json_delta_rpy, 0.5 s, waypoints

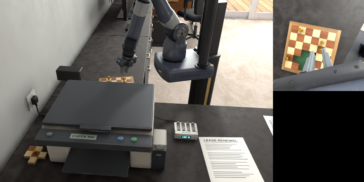R 375 -10 112, 13 -31 -94, -92 -39 -1, 21. Base. Camera 614 1339 855, -19 -82 -54, -97 23 0

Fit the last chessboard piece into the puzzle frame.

{"arm": {"position": {"x": -0.5, "y": -0.3, "z": 5.5}}}
